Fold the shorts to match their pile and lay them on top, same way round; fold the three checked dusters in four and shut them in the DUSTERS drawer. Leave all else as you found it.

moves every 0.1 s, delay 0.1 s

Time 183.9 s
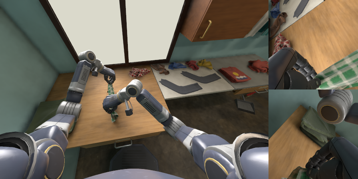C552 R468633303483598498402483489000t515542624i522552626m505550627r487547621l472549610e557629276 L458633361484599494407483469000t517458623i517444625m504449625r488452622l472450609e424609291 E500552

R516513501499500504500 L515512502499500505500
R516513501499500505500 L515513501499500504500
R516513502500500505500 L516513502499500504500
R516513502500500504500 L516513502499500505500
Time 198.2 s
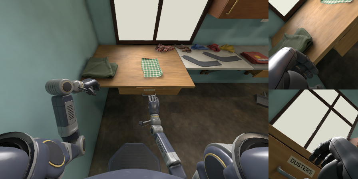C552 R535664343497543590499410543037t515521625i521573626m504573625r487573621l472575609e556635217 L440624334502600508475509404021t515471624i521435626m504435625r488435621l472433609e431634256 E500552

R503507499504502500500
hold
R500500499500500500500
hold
hold
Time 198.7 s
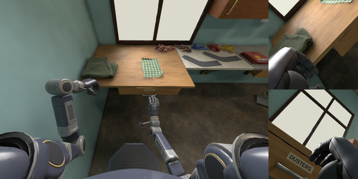C552 R536667343499538593499407538037t515521625i521573626m504573625r487573621l472575609e556637221 L440624334502600508475509404021t515471624i521435626m504435625r488435621l472433609e431634256 E500552

R501499500
hold
R500500502
R500503505
R500505510
R500507515
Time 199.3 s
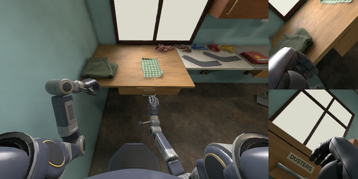C552 R536667344499538593499407538037t515521625i521573626m504573625r487573621l472575609e556637222 L440624334502600508475509404021t515471624i521435626m504435625r488435621l472433609e431634256 E500552

R501509517
R501509517
R500507515
R500505512
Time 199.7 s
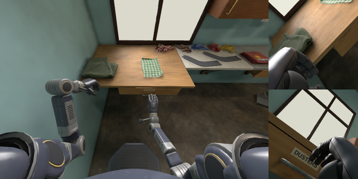C552 R536671352499538593500407538037t515521625i521573626m504573625r487573621l472575609e557639231 L440624334502600508475509404021t515471624i521435626m504435625r488435621l472433609e431634256 E500552

R500505511
R500504510
R500504510
R500504511
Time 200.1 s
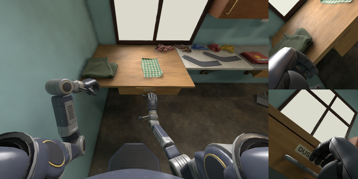C552 R536674357499538593499407538037t515521625i521573626m504573625r487573621l472575609e558639238 L440624334502600508475509404021t515471624i521435626m504435625r488435621l472433609e431634256 E500552

R500503510
R500502507
R500502503
hold
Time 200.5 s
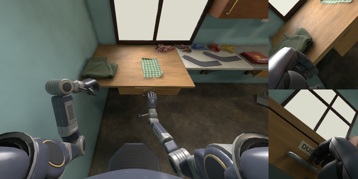C552 R536675362499538593500407538037t515521625i521573626m504573625r487573621l472575609e558639244 L440624334502600508475509404021t515471624i521435626m504435625r488435621l472433609e431634256 E500552

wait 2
R501499500
Rt500506500i500495500m500496500r500496500l500496500
Rt500507500i500494500m500495500r500495500
Ri500494500m500495500l500495500
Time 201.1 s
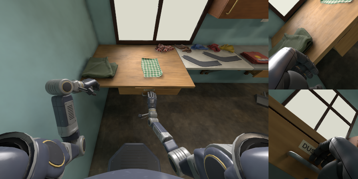C552 R536676362499538593499407538035t515522625i521572626m504572625r487573621l472575609e558639245 L440624334502600508475509404021t515471624i521435626m504435625r488435621l472433609e431634256 E500552

Rt500505500i500494500m500495500r500495500l500495500
Rt500505500i500494500m500495500r500495500l500495500
Ri500494500m500495500l501494500
Rt500504500i500494500m500495500r500495500l501494500
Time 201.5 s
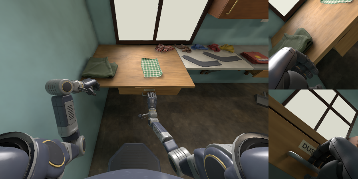C552 R536676362499538593499407538020t515529625i521564626m504565625r487566621l472568609e558639245 L440624334502600508475509404021t515471624i521435626m504435625r488435621l472433609e431634256 E500552

Rt500505500i500494500m500495500r500495500l500494500
Rt500505500i500494500m500495500l500494500
Rt500505500i500494500m500495500r500495500l500494500
Rt500505500i500493500m500495500r500495500l500494500
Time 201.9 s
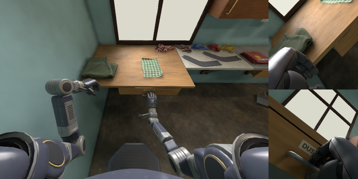C552 R536676362499538593499407538008t515535625i521557626m504559625r487560621l472561610e558639245 L440624334502600508475509404021t515471624i521435626m504435625r488435621l472433609e431634256 E500552

Rt500505500i500497500m500495500r500495500l500494500
R500500499t500505500i500498499m500495500r500495500
Rt500507497i499492497m500499499r500491500l501498499
Rt502521490i499485494m501496497r501497499l501497499
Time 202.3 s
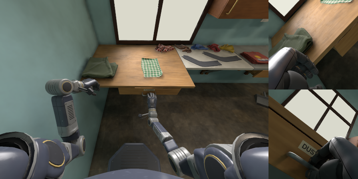C552 R536675362499538593499407538000t515539625i521554627m504553625r487556622l472555610e558639245 L440624334502600508475509404021t515471624i521435626m504435625r488435621l472433609e431634256 E500552

Rt504533482i498479491m501494496r501494497l501496499
Rt505535481i498478490m501493496r502493497l501497499
Rr501495498l501496499
Rr501495498l501495498
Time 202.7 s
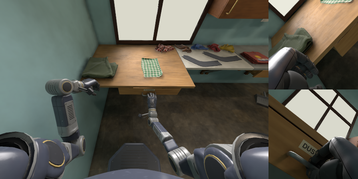C552 R536676362499538593499407538000t515542623i521552626m505550623r488552622l472555610e558639245 L440624333502600508475509404021t515471624i521435626m504435625r488435621l472433609e431634256 E500552

Rm500496498r501495497
Ri499478489
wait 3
R500500494
R500500491i498479490l503496499
R500500486
R500500482
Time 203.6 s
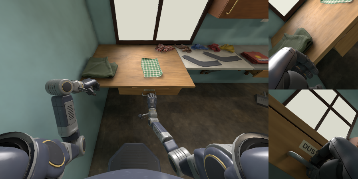C552 R536676361499538593498407538000t515542624i521552626m505550623r488552622l472555609e558639244 L440624333502600508475509404021t515471624i521435626m504435625r488435621l472433609e431634255 E500552

R500499481
R500499481
R500499482
R500499482
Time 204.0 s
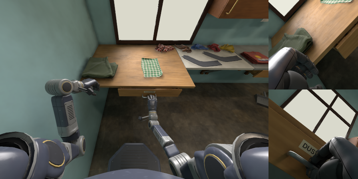C552 R536676356499538592499408538000t516542624i522552626m505550624r488552622l473556610e558639238 L440624333502600508475509404021t515471624i521435626m504435625r488435621l472433609e431634255 E500552

R500499481
R500499481
R500499481
R500499482
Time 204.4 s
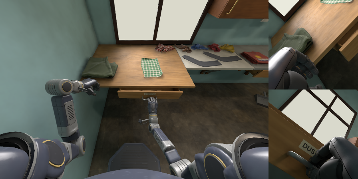C552 R536676350499538592499408538000t516542624i522552626m505550624r488552622l473556610e557639232 L440624333502600508475509404021t515471624i521435626m504435625r488435621l472433609e431634255 E500552

R500499482
R500499482
R500499484
R500500487
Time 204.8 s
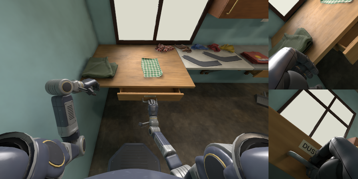C552 R536676344499538593499407538000t516542624i522552626m505550624r488552622l473555610e557638227 L440624333502600508475509404021t515471624i521435626m504435625r488435621l472433609e431634255 E500552

Rt505532482m500497498
hold
hold
R500499490
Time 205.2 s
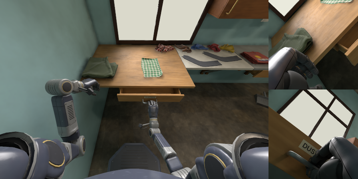C552 R536676343499538593499407538000t516542623i522552626m505551623r488552622l473556610e557638225 L440624333502600508475509404021t515471624i521435626m504435625r488435621l472433609e431634255 E500552

R500499486
R500499481
R500499477
R500499475
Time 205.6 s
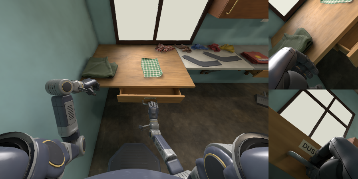C552 R536676339499538593499407538000t516542623i522552626m505551623r488553622l473556610e557637222 L440624333502600508475509404021t515471624i521435626m504435625r488435621l472433609e431634255 E500552

R501499475
R501499475
R501499475t504531483r500494497
R501499475
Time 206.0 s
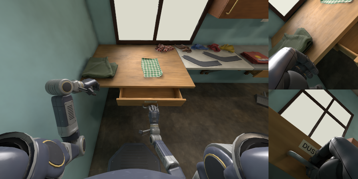C552 R536676331499538592498408538000t516542623i522552626m505551623r488552622l473556610e556635215 L440624333502600508475509404021t515471624i521435626m504435625r488435621l472433609e431634255 E500552

R501499475
R501499475m499497499r501493496
R501499475
R501499475
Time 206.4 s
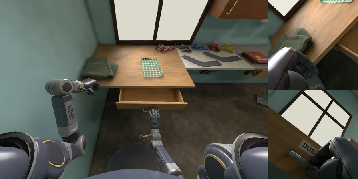C552 R536676322499538593498407538000t516542623i522552626m505551624r487552622l473556610e556633209 L440624333502600508475509404021t515471624i521435626m504435625r488435621l472433609e431634256 E500552

R501499476
R501499479
R501499483
hold
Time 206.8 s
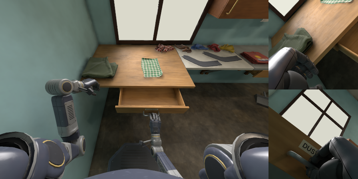C552 R536676314499538593498407538000t516542623i522552626m504550624r487552621l473556610e557630204 L440624333502600508475509404021t515471624i521435626m504435625r488435621l472433609e431634256 E500552

R502499493
hold
hold
R501499492m501498499l500495498
R501499489
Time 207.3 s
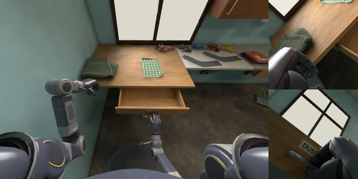C552 R536676313499538593498407538000t516542623i522552626m504550624r487552621l473555610e557630203 L440624333502600508475509404021t515471624i521435626m504435625r488435621l472433609e431634256 E500552

R502499485
R502499483
R502499482
R502499482
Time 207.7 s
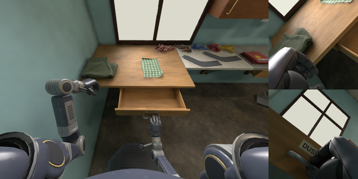C552 R536676309499538593498407538000t516542623i522552626m505550624r487552621l472555609e557628200 L440624333502600508475509404021t515471624i521435626m504435625r488435621l472433609e431634256 E500552

R502499483
R502499483
R502499482
R502499482
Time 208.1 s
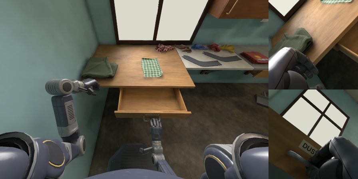C552 R536676304499538593498407538000t516542623i522552626m505550624r487552621l472555609e557626197 L440624333502600508475509404021t515471624i521435626m504435625r488435621l472433609e431634256 E500552

R502499484
R502499488
R502499491
hold
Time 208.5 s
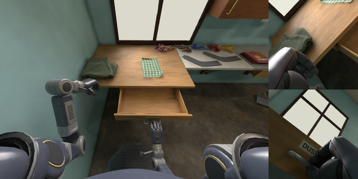C552 R536676299499538593498407538000t516542623i522552626m505550624r487552621l472555609e557625195 L440624334502600508475509404021t515471624i521435626m504435625r488435621l472433609e431634256 E500552

hold
Rt503530484r502492496l502495499
hold
R502499493
R502499490
R502499487
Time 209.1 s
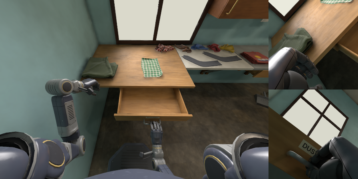C552 R536676299499538593498407538000t516542623i522552626m505550624r488552621l473555610e557624195 L440624334502600508475509404021t515471624i521435626m504435625r488435621l472433609e431634256 E500552

R502499485
R502499484
R502499484
R502499486
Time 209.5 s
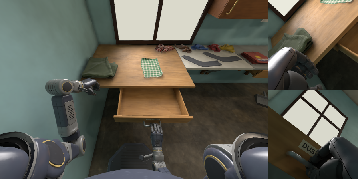C552 R536676295499538593498407538000t516542624i522552626m505550624r488552621l473555610e557623193 L440624334502600508475509404021t515471624i521435626m504435625r488435621l472433609e431634256 E500552

R502499488
hold
hold
hold
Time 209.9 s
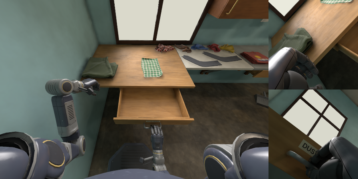C552 R536676292499538593498407538000t516542624i522552626m505550624r488552621l473555610e558622192 L440624334502600508475509404021t515471624i521435626m504435625r488435621l472433609e431634256 E500552

R502499498
R501499500
hold
hold
hold
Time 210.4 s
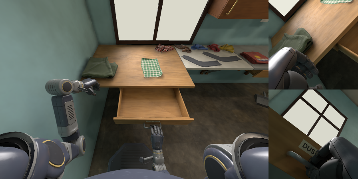C552 R536676293499538593498407538000t516542624i522551626m505550624r488551621l473555610e557622192 L440624334502600508475509404021t515471624i521435626m504435625r488435621l472433609e431634256 E500552

Rt501516494i498490496m500499500r500497498l500497499
R501500499t501500500i500500501m500501500r500501500l500499500
Rt500499500i500502500m500502500r500502500l500502500
Rt500498500i501502500m500503500r500503500l500503500
Rt500497500i500504500m500504500r500503500l500504500
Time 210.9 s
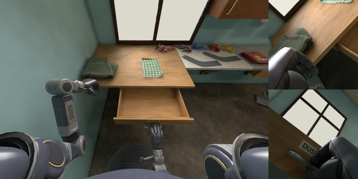C552 R536676293499538593499407538000t516540624i522553626m505551624r488553621l473556610e557622192 L440624334502600508475509404021t515471624i521435626m504435625r488435621l472433609e431634256 E500552

Rt500492500i500511500m500509501r500508500l500509500
Rt499483500i500519500m500513500r500512500l500515499
Rt499484500i499516499m500517501r500516500l500512500
Rm500513501r500513500l500509500
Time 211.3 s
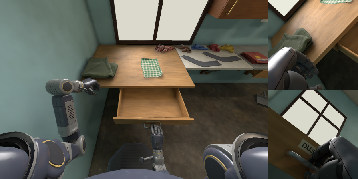C552 R536676293499538593499407538014t516532624i522563626m505559624r488561621l473566610e557622192 L440624334502600508475509404021t515471624i521435626m504435625r488435621l472433609e431634256 E500552

Rl499505500
Ri500501500
Rm500501500
hold
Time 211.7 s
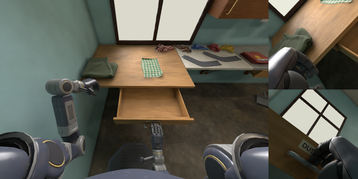C552 R536676293499538593499407538036t515521624i521573625m504572625r488574621l472575609e557622192 L440624334502600508475509404021t515471624i521435626m504435625r488435621l472433609e431634256 E500552

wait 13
R500499500
hold
R500500500
hold
hold
R501498496t500495500i500505500m500505500r500505500l500505500 Lt500505500i500496500m500496500r500495500l500496500
R501496493 Lt500513500i500487500m500487500r500489500l500487500
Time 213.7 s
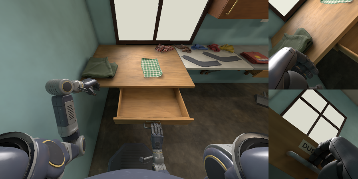C552 R536676293499538593499407538037t515521624i521573625m504573625r488574621l472576609e557622192 L440624334502600508475509404021t515471624i521435626m504435625r488435621l472433609e431634256 E500552

R501495489499500500500 Lr500489500
R501494486498500500500 Lr500491500
R501493485498500500500
R501493486498500500500
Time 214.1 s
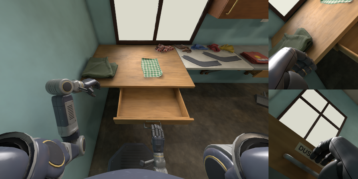C552 R536673288499540592499408540046t515516624i521578625m504577625r488578621l472581609e558619189 L440624334502600508475509404046t515483624i521423626m504422625r488423622l472420609e431634256 E500552

R502489491493499500500
R503485496488498500500
R504483498485498500500
R505482499484498500500
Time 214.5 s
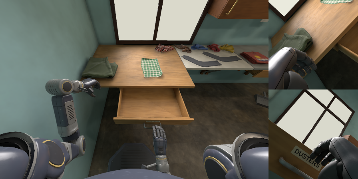C552 R537668285497552585498415552047t515516624i521578625m504577625r488578621l472581609e560611181 L440624334502600508475509404047t515484624i521422626m504422625r488422622l472420609e431634256 E500552

R504482499485498500500
R504482500485498499500 L501499499
R505479504485497499500 L507499499
R504476508485496499500 L514500500
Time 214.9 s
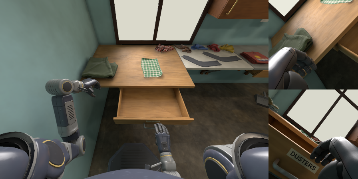C552 R539661284496571570495430571047t515516624i521578625m504577625r488578621l472581609e561598173 L440624334502600509475509403047t515484624i521422626m504422625r488422621l472420609e431634256 E500552

R504474510485496499500 L517500500
R505474511485497498500 L517499499
R504474511485496498500 L517499499
R504475512485496499500 L518499499
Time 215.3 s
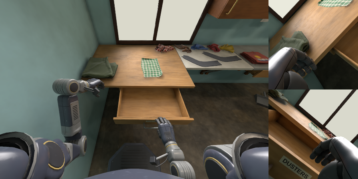C552 R541650288494586551489449585047t515516624i521578625m504577625r488578621l472581609e561591170 L447624334502600508475509404047t515484624i521422626m504422625r488422622l472420609e432634257 E500552

R502481518488495500500 L520499500501501498500
R501487526491495501500 L522500500501502497500
R501490530491494501500 L524500499501503496500
R501490530491494501500 L524500499502503496500
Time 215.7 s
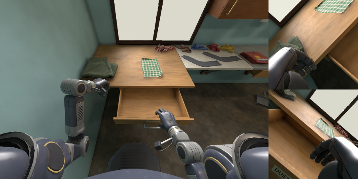C552 R541643298491593535482464592047t515516624i521578625m504577625r488578621l472581609e560605177 L457624334505599509474510404047t515484624i521422626m504422625r488422622l472420609e434635257 E500552

R500489530492494501500 L523500499502503496500
R500488530492495502500 L524499499501502496500
R500485531494495502500 L525497499501502497500
R500483532496495501500 L526497499501502497500
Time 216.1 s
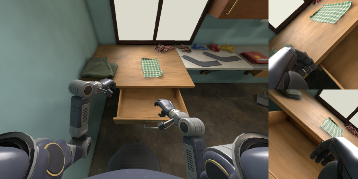C552 R541638311486596522475475593047t515516624i521578625m504577625r488578621l472581609e560630204 L468624334511599511471514405047t515484624i521422626m504422625r488422622l472420609e436635257 E500552

R500482532496496501500 L526496499
R500481531496496501500 L527496499500502497500
R501481532497496501500 L527497499500502497500
R501481531497496501500 L525497499501501497500
